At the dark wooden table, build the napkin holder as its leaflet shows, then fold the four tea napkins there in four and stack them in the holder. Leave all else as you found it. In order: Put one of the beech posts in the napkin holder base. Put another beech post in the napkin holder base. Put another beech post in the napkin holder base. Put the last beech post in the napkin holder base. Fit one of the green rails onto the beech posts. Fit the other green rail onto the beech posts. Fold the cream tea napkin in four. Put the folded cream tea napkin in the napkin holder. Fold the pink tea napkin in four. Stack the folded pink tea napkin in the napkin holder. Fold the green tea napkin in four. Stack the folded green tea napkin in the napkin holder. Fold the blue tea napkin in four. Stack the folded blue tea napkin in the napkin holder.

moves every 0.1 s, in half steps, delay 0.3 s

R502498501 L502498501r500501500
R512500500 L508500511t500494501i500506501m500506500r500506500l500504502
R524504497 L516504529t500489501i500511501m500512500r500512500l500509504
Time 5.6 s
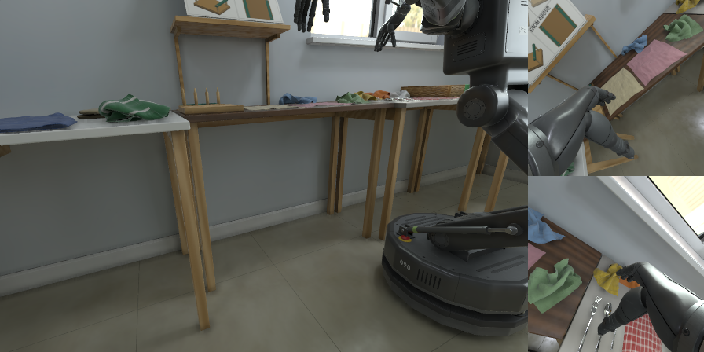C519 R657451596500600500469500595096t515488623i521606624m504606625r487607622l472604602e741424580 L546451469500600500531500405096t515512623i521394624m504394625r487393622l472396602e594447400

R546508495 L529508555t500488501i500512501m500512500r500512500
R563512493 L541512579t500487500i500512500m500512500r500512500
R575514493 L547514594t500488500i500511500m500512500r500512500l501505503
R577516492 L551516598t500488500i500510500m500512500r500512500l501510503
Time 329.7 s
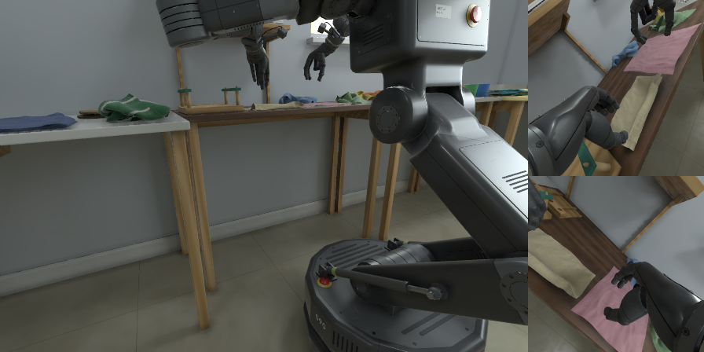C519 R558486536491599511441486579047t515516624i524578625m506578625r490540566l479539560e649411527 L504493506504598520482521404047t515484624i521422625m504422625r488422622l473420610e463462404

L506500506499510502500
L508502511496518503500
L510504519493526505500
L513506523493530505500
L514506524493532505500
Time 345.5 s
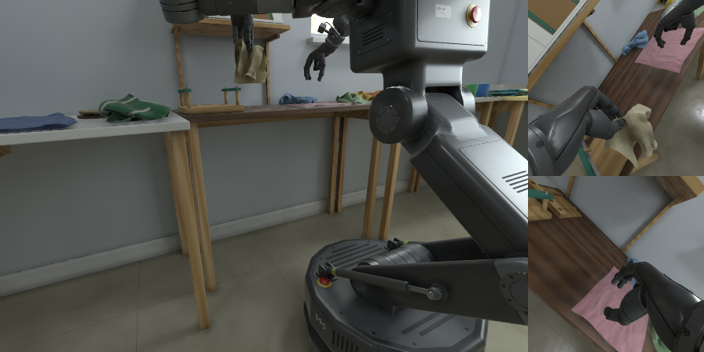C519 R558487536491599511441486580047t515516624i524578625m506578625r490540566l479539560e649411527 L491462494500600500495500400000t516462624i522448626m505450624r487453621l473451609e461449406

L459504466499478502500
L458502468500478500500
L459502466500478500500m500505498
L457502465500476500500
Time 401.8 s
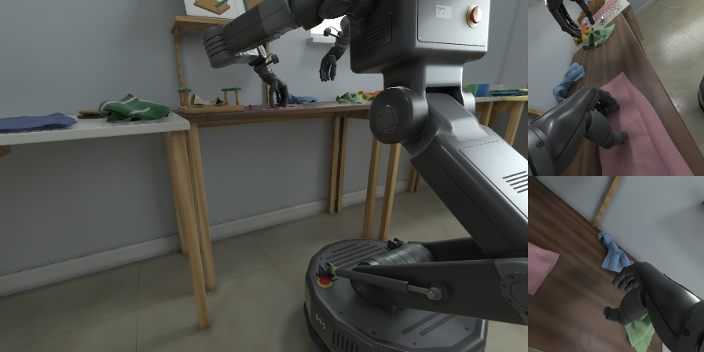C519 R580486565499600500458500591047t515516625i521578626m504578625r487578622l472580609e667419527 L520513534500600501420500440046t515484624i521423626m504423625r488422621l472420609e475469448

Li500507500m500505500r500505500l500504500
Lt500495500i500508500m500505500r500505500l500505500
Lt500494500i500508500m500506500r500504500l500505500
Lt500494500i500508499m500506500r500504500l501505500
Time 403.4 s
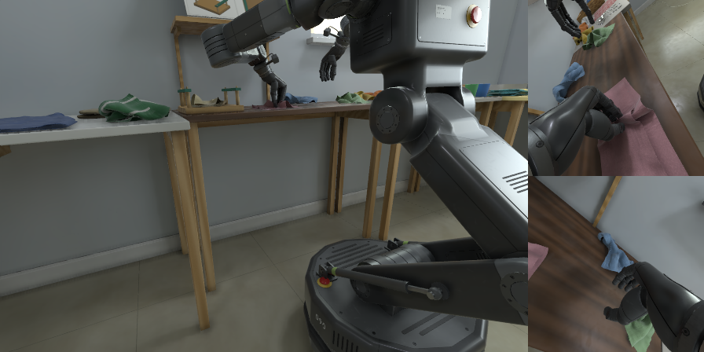C519 R580486565499600500458500591047t515516625i521578626m504578625r487578622l472580609e667419527 L519513534499600500420500440004t515468625i521450625m504449626r488446622l472447610e475468448

Lt503473490i499510495m501505496
Lt503475491m501505497
hold
hold
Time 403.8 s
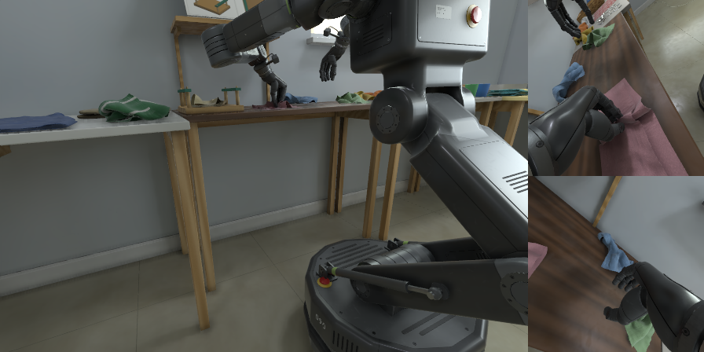C519 R580486565499600500458500591047t515516625i521578626m504578625r487578622l472580609e667419527 L520513534499600500420500440001t514466625i521450625m504450625r487452622l472451610e475468448

L502508496
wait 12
L502506496
hold
L502508496
hold
hold
hold
hold
hold
hold
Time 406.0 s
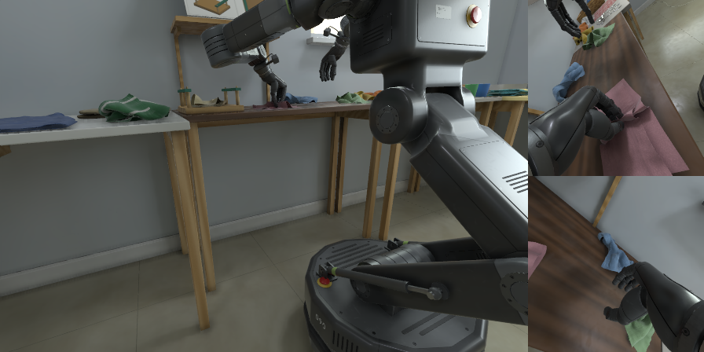C519 R580486565499600500458500591047t515516625i521578626m504578625r487578622l472580609e667419527 L519513534500600500420500440000t515464625i522450625m505449625r487452622l472451610e475468448

hold
L501494498500500500500
L502490496
L502482496
L502474496
L501460498
L501452498
L501444498
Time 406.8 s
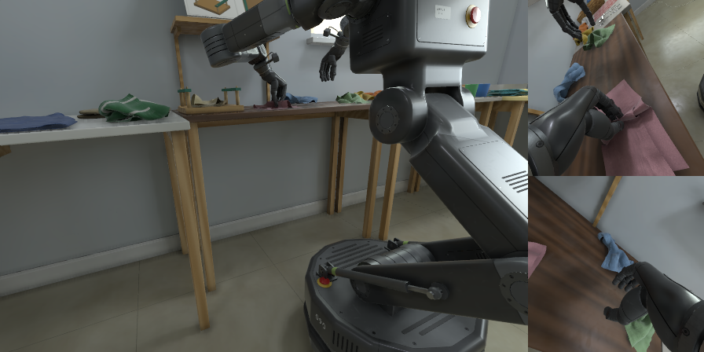C519 R580487565499600499459500591047t515516625i521578626m504578625r487578622l472580609e667419527 L520512533499600500420500440000t515464624i522450625m505449625r488452622l472451610e475468448

L501438498
L500432500
L501428498
L501424498e500462512
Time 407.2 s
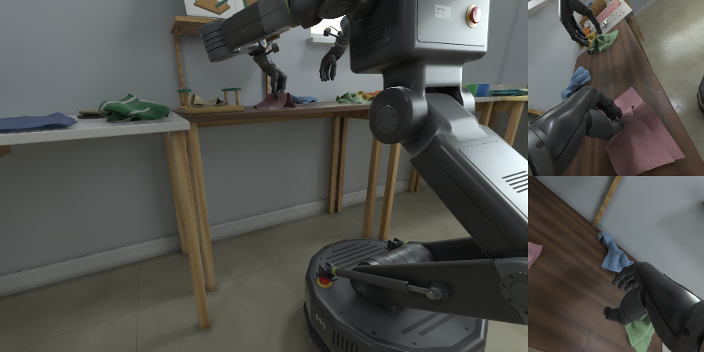C519 R580486565499600500459500591047t515516625i521578626m504578625r487578622l472580609e667419527 L520502533500600500420500440000t515464624i522450625m505449625r488453622l472451610e474465448

L501424498e500460509
L501432498
L501442498
L501456498
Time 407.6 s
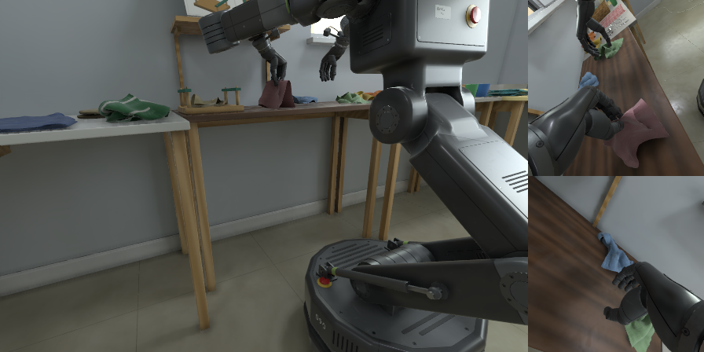C519 R580486565499600500459500591047t515516625i521578626m504578625r487578622l472580609e667419527 L520489533499600500420500440000t515464624i522450625m505449625r488453622l472451610e474459450

L499466497
L501480498
hold
hold
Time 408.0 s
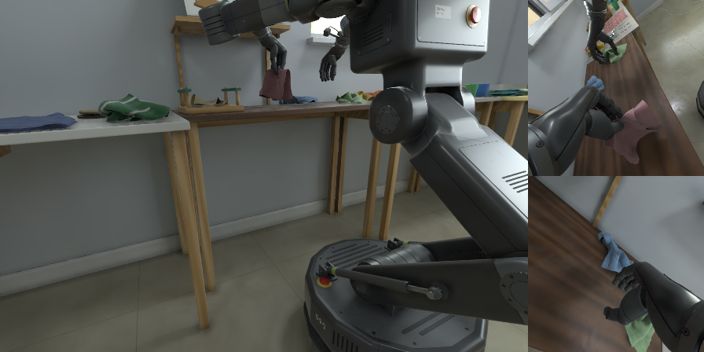C519 R580486565499600499458500591047t515516625i521578626m504578625r487578622l472580609e667419527 L520479533499600500420500440000t515464624i522450625m505449625r488453622l472451610e474453451

hold
hold
hold
hold
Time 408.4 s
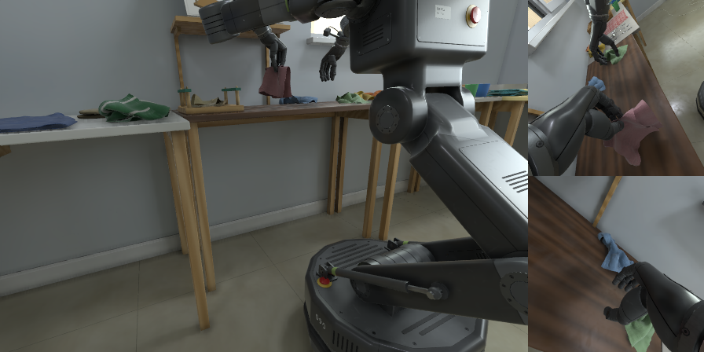C519 R580486565499600500458500591047t515516625i521578626m504578625r487578622l472580609e667419527 L520477534500600500420500440000t515464624i522450625m505449625r488453622l472451610e474452452

hold
hold
hold
hold
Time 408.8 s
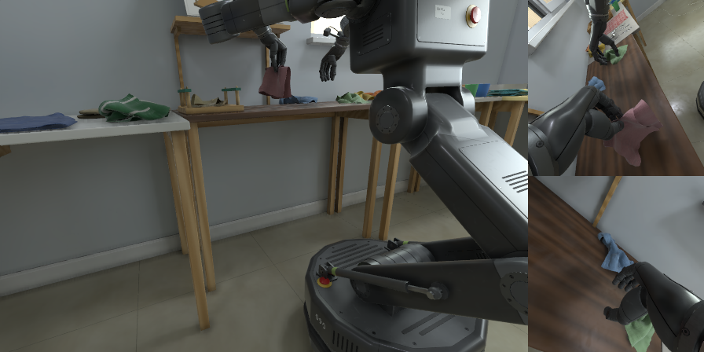C519 R580486565499600500458500591047t515516625i521578626m504578625r487578622l472580609e667419527 L520477534500600500420500440000t515464624i522450625m505449625r488453622l472451610e474452452

hold
hold
hold
hold
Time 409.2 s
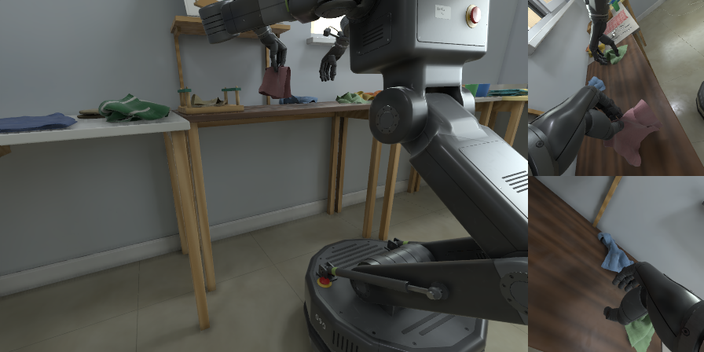C519 R580486565499600500458500591047t515516625i521578626m504578625r487578622l472580609e667419527 L520478534500600500420500440000t515464624i522450625m505449625r488453622l472451610e474452452

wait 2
L494486494500494500500
L486472492500488500500
L474452488500482500500
L467444485500478500500
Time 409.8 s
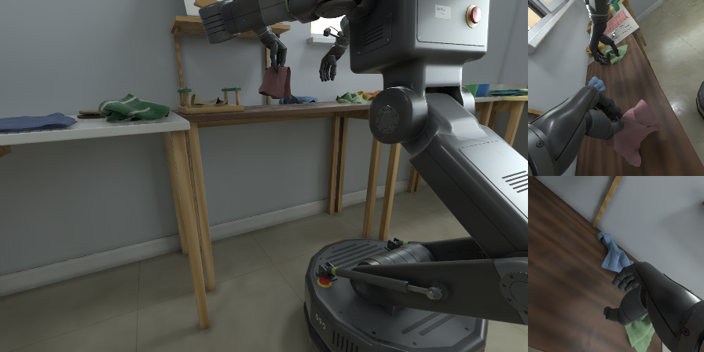C519 R580486565499600500459500591047t515516625i521578626m504578625r487578622l472580609e667419527 L520478533500600500420500440000t515464624i522450625m505449625r488453622l472451610e474452452

L458440481500474500500
L451448480501474498500
L451460480504472497500
L451476480506470497500e477490454
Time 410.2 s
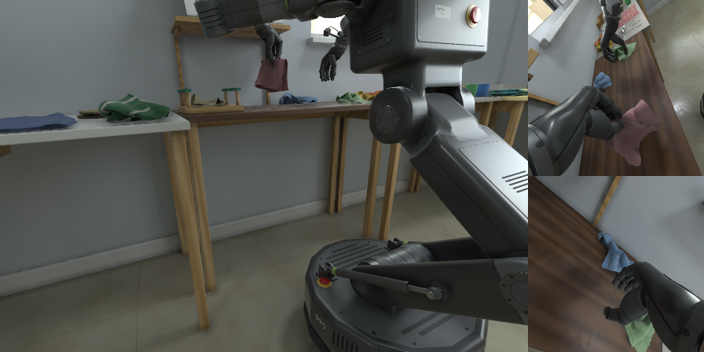C519 R580486565499600500458500591047t515516625i521578626m504578625r487578622l472580609e667419527 L515469531500600500428500430000t515464624i522450625m505449625r488453622l472451610e472449449

L447486480509468496500
L441490479512466495500
L436492479512466495500
L436494479511466497500
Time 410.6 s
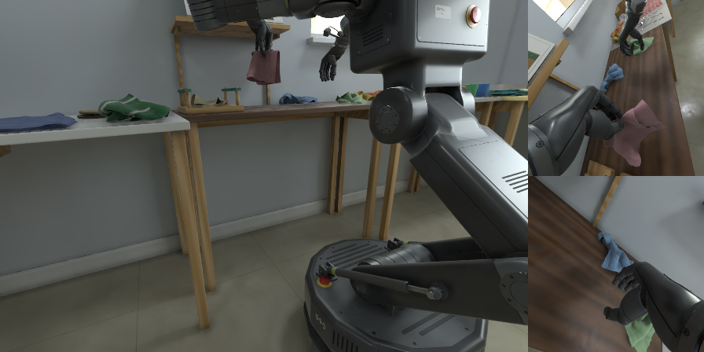C519 R580486565499600499458500591047t515516625i521578626m504578625r487578622l472580609e667419527 L505463528501600503443503418000t515464624i522450625m505449625r488453622l472451610e469446442

L436494479509468496500
L437494477510468494500
L437494477512466495500
L438494480511466497500
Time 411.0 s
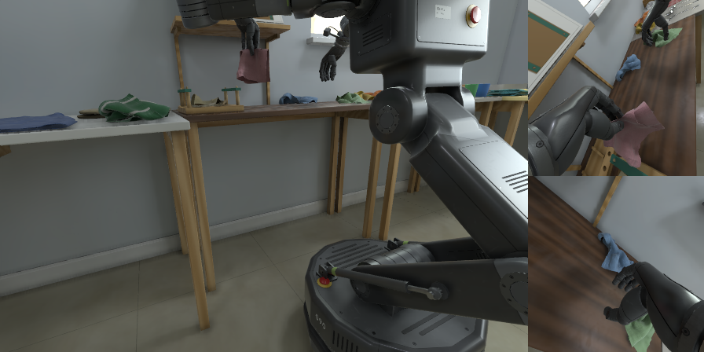C519 R580486565499600500458500591047t515516625i521578626m504578625r487578622l472580609e667419527 L493462525502599511462511408000t515464624i522450625m505449625r488453622l472451610e465447430

L439496483513468498500
L439498487513468498500e495500451
L438500489515470501500
L438502493517470502500
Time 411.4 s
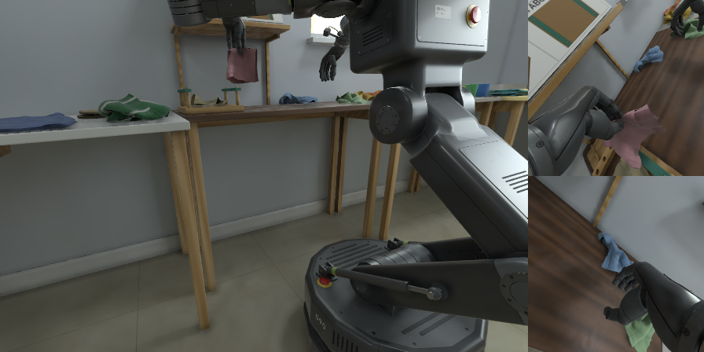C519 R580486565499600500458500591047t515516625i521578626m504578625r487578622l472580609e667419527 L481461521503598518484518403000t515464624i523450625m505449625r488453622l472451610e462448420

L438506493519470503500
L438506496519470503500
L438506496519470503500
L439506499519470503500
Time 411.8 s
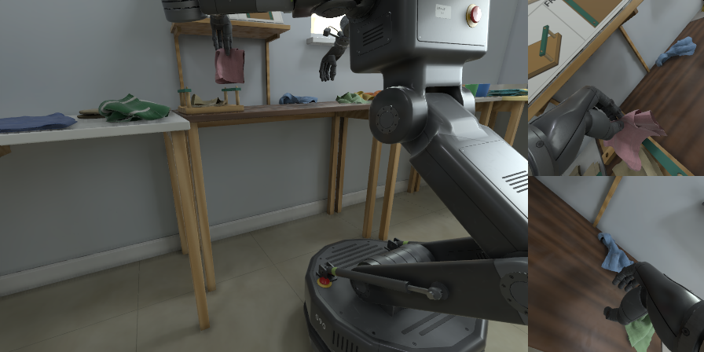C519 R580486565499600500458500591047t515516625i521578626m504578625r487578622l472580609e667419527 L468461520498596528503529404000t515464624i523450625m505448625r488453622l472451610e461448411

L439506499519470503500
L442506498519470503500
L447510501518472505500
L456516506518476505500
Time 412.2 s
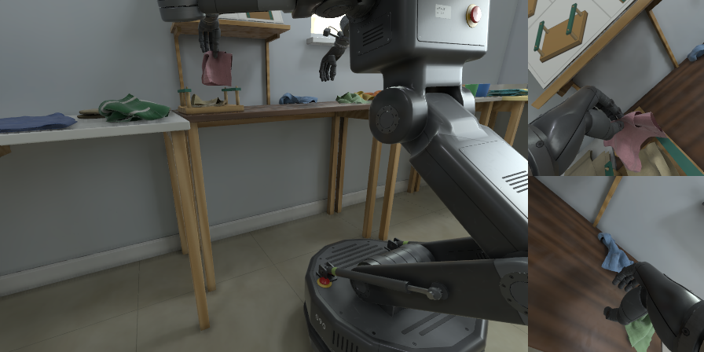C519 R580486565499600500458500591047t515516625i521578626m504578625r487578622l472580609e667419527 L456463520489592539521540411000t515464624i523450625m505448625r488453622l472451610e461450405

L464528517518484505500
L468540526517492507500
L478540529513498505500
L485532524511500506500
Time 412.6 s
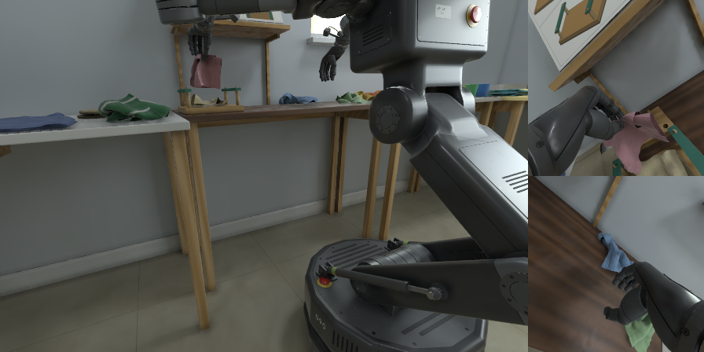C519 R580486565499600500458500591047t515516625i521578626m504578625r487578622l472580609e667419527 L446466521480586546534551421000t515464624i523450625m505448625r488453622l472451610e462452402

L495516513
hold
hold
hold
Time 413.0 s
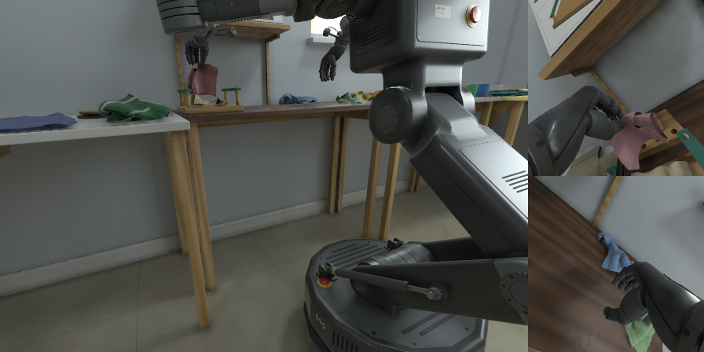C519 R580487565500600500458500591047t515516625i521578626m504578625r487578622l472580609e667419527 L441473526476581553534558426000t515464624i523450625m505448625r488453622l472451610e462456404

hold
hold
hold
L504494500
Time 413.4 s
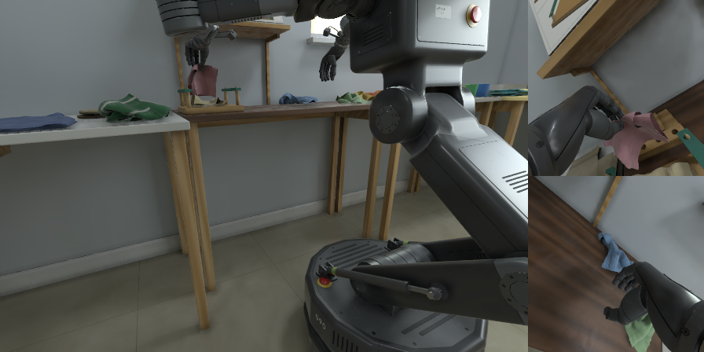C519 R580486565499600500458500591047t515516625i521578626m504578625r487578622l472580609e667419527 L441473526476581553534559426000t515464624i523450625m505448625r488453622l472451610e462457404

hold
hold
hold
hold
L501502503
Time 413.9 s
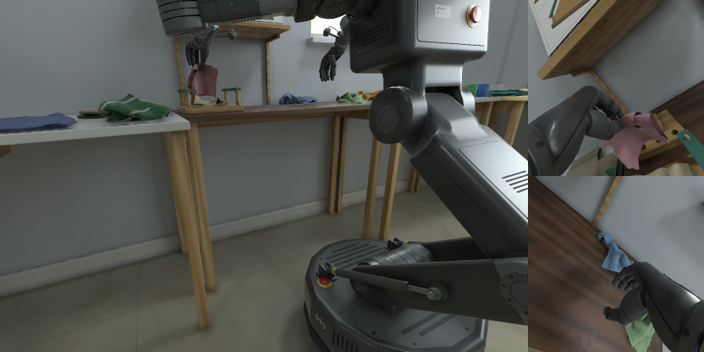C519 R580486565500600500458500591047t515516625i521578626m504578625r487578622l472580609e667419527 L441473526476581553534559426000t515464624i523450625m505448625r488453622l472451610e462457404

L499508506
L498518508e500502509
L496522507
L503520495
L510516482
L515510472
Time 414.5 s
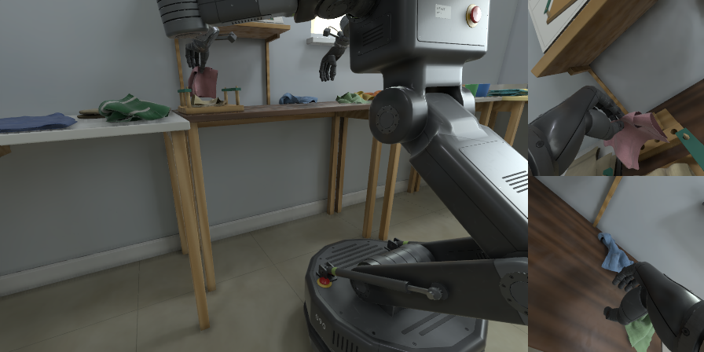C519 R580487565500600500458500591047t515516625i521578626m504578625r487578622l472580609e667419527 L440476528476581553534559426000t515464624i523450625m505448625r488453622l472451610e462458405

L515508467
L515508467
L515508467
L516506470
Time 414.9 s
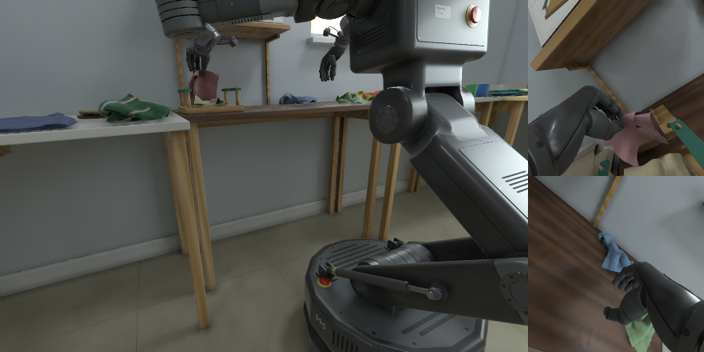C519 R580486565500600500458500591047t515516625i521578626m504578625r487578622l472580609e667419527 L442479525476581553534559426000t515464624i523450625m505448625r488453622l472451610e462458403

L517508468
L517508468
L515508467
L515508467500502500500
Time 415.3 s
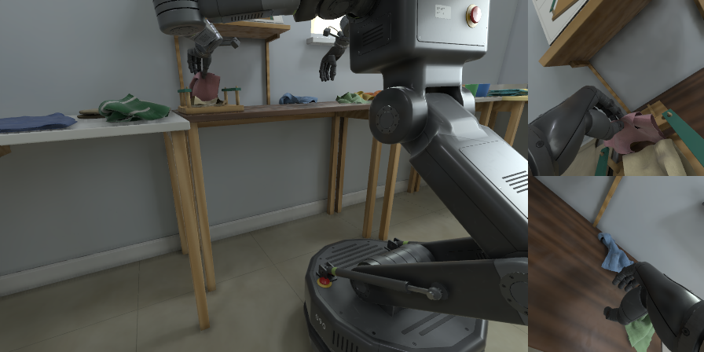C519 R580486565500600500458500591047t515516625i521578626m504578625r487578622l472580609e667419527 L444481519475581553534559426000t515464624i523450625m505448625r488453622l472451610e463457397

L515512469
L515514472
L515516472
L515516472
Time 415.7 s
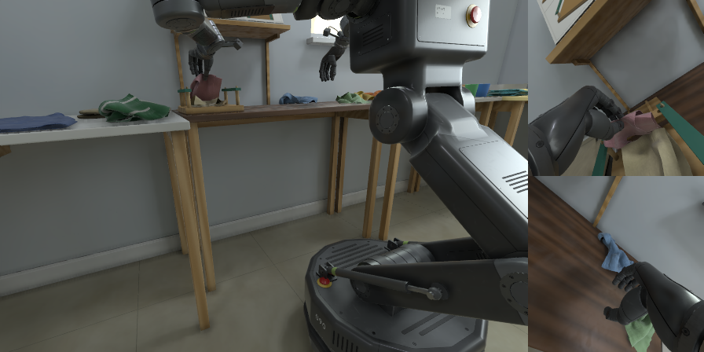C519 R580486565500600500458500591047t515516625i521578626m504578625r487578622l472580609e667419527 L447483513476581554533559426000t515464624i523450625m505448625r488453622l472451610e463455391

L515518472
L514518474
L514518474
L513520475
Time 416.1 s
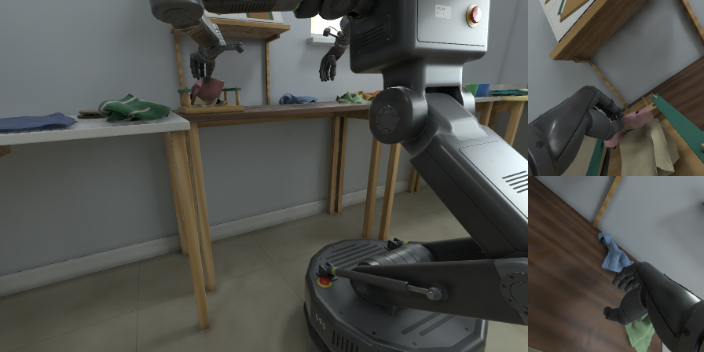C519 R580486565500600500458500591047t515516625i521578626m504578625r487578622l472580609e667419527 L449486508476581554533559426000t515464624i523450625m505448625r488453622l472451610e464454386

L512520474
L512522477
L512524477
L511524479
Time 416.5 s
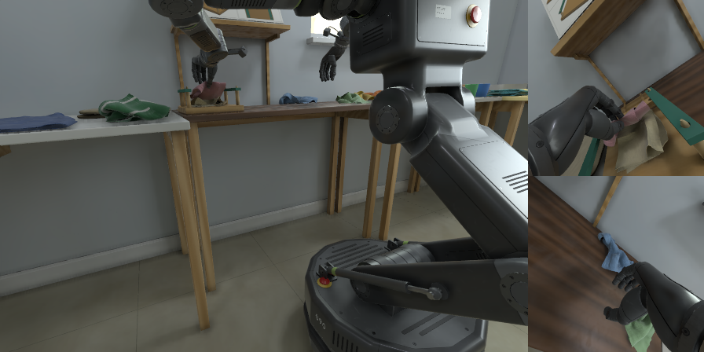C519 R580486565500600500458500591047t515516625i521578626m504578625r487578622l472580609e667419527 L451491503476581554533559426000t515464624i523450625m505448625r488453622l472451610e466452382

L510524478
L511524479
L511524479
L510522482
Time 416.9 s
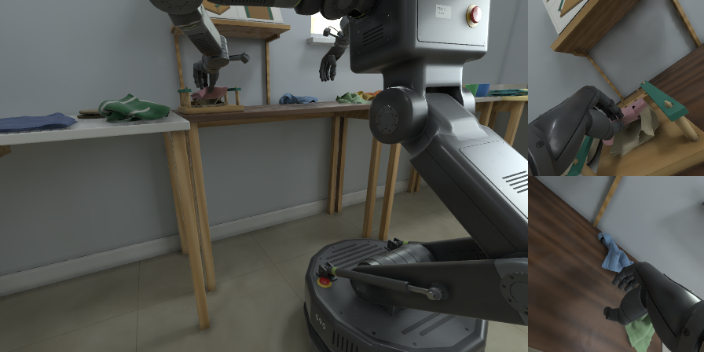C519 R580486565500600500458500591047t515516625i521578626m504578625r487578622l472580609e667419527 L453496499476581554533559426000t515464624i523450625m505448625r488453622l472451610e466450380

L507514488
L506508494
hold
hold
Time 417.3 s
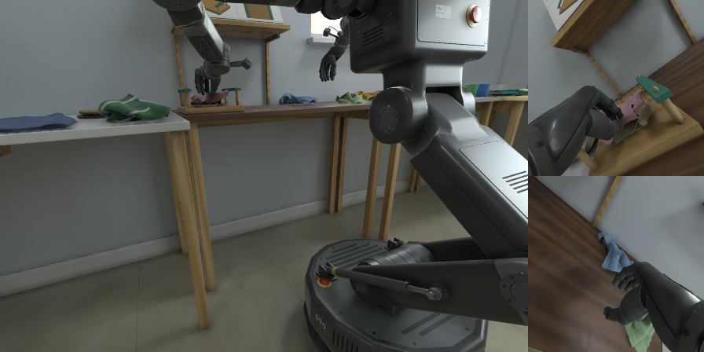C519 R580486565500600500458500591047t515516625i521578626m504578625r487578622l472580609e667419527 L455500496476581554533559426000t515464624i523450625m505448625r488453622l472451610e467449378

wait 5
Lt502482493i498507497m500503498r500498500l500497500
Lt501495497i499496499m499495499r499489501l499489501
Lt500506500i499486500m499487500r500485501l500483500
Lt500511500i499485500m500486500r500484500l500482500
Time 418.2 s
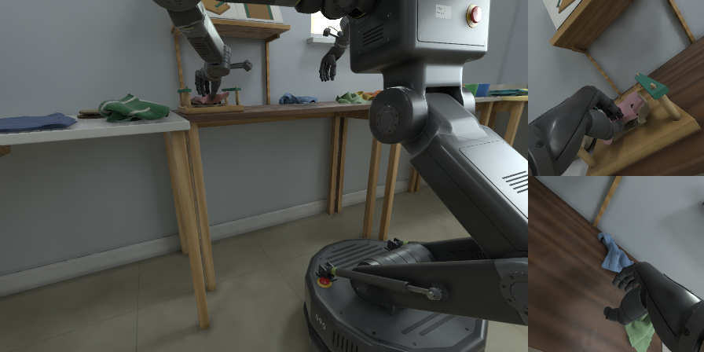C519 R580486565500600500458500591047t515516625i521578626m504578625r487578622l472580609e667419527 L455501495476581554533559426000t515464624i522450625m505448625r488452622l472451610e467449378

Li499488501l501490499
Ll501496499
Li500499500
Lt500500501
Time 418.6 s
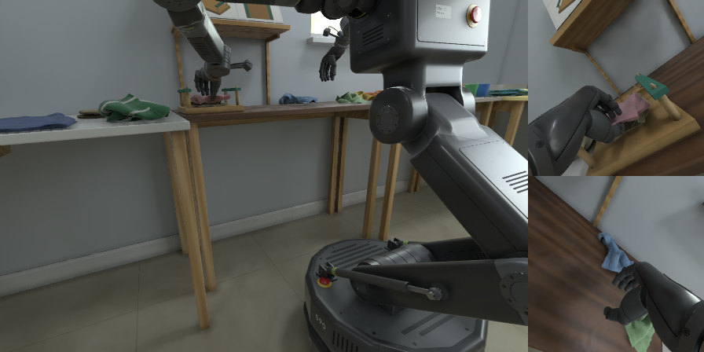C519 R580486565500600500458500591047t515516625i521578626m504578625r487578622l472580609e667419527 L455501495476581554533559426020t515470624i521436625m504435625r487436622l472433610e467449378

hold
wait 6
L507492488
L511488476
L518478462500498500500
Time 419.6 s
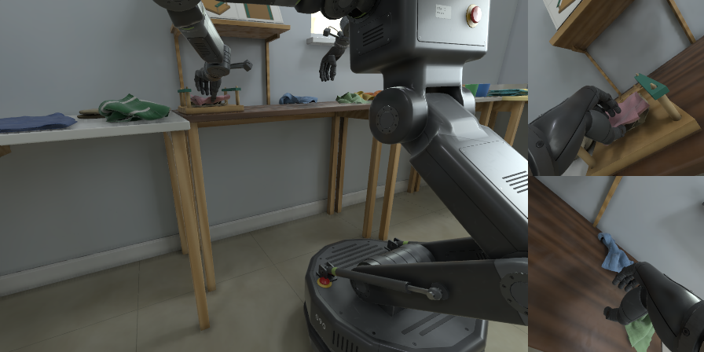C519 R580486565500600500458500591047t515516625i521578626m504578625r487578622l472580609e667419527 L455501495476581554533559426025t515473625i521433625m504433625r487433622l473431609e467449378

L523470458498500499500
L524458461492502498500
L524448468485506494500
L529444480483506493500e518460471
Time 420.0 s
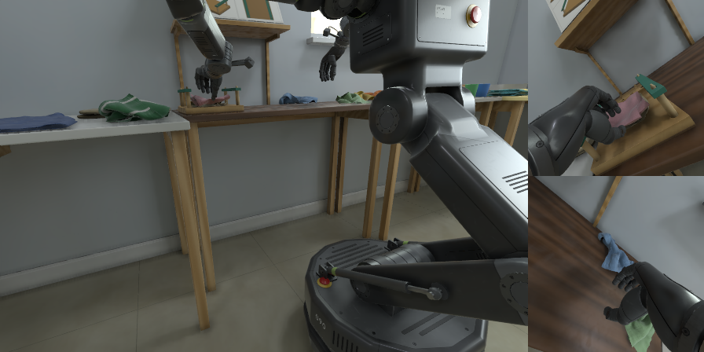C519 R580486565500600500458500591047t515516625i521578626m504578625r487578622l472580609e667419527 L457499490476581554534559426025t515473625i521433625m504433625r487433622l473431609e468446375

L535446490483508493500e513466484
L544452503483508493500
L550460513481508494500
L557470522483508493500
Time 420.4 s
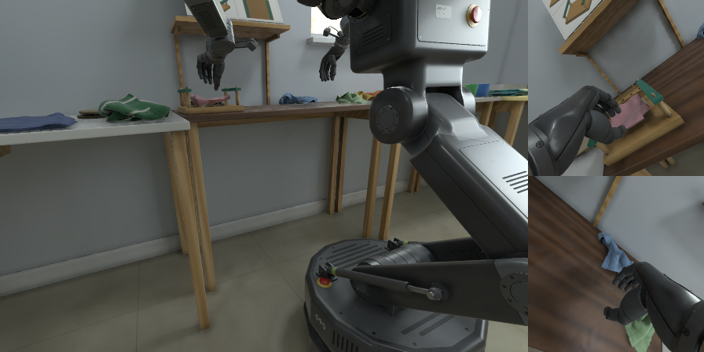C519 R580486565500600500458500591047t515516625i521578626m504578625r487578622l472580609e667419527 L462490485480586547533551421025t515473625i521433625m504433625r487433622l473431609e472437369

L558476527485508494500
L557480529487506495500
L557480529486506497500
L556478526484506496500
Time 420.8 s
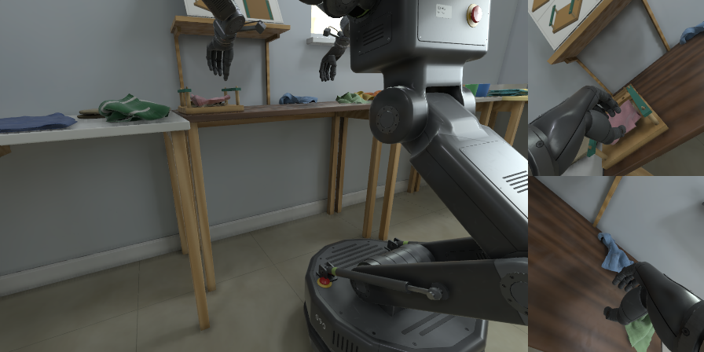C519 R580486565500600500459500591047t515516625i521578626m504578625r487578622l472580609e667419527 L471483487486592538531540414025t515473625i521433625m504433625r487433622l473431609e471435371

L556478526485508494500
L555478528487508495500
L555480528487506495500
L547482523488504498500
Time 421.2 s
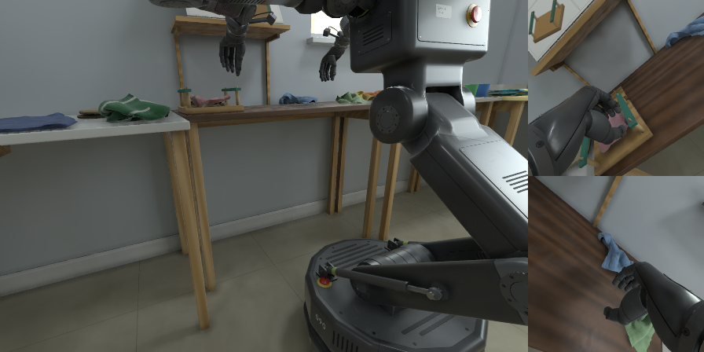C519 R580486565500600500458500591047t515516625i521578626m504578625r487578622l472580609e667419527 L482480492490595529528531409025t515473625i521433625m504433625r487433622l473431609e466450381

L537486516492504498500
L520490509496502500500
hold
hold
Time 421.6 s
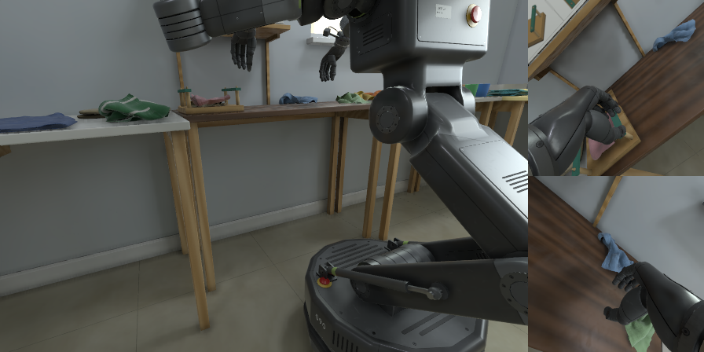C519 R580487565500600500458500591047t515516625i521578626m504578625r487578622l472580609e667419527 L491477497494598521525522406025t515473625i521433625m504433625r487433622l473431609e464465398

hold
hold
hold
L501500498
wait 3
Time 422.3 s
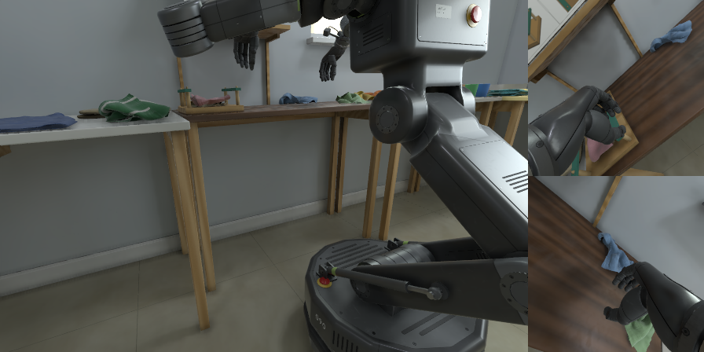C519 R580486565499600500459500591047t515516625i521578626m504578625r487578622l472580609e667419527 L493476498494598520525521405025t515473625i521433625m504433625r487433622l473431609e464466403

R517500502502504501500t500503500i500497500m500497500r500497500l500498500
R535502507502508501500i500498500m500499500r500495500l500496500
R559504514501516498500t500510498i499495499m500498499
R574504515500520500500t500501500i500499500m500499500
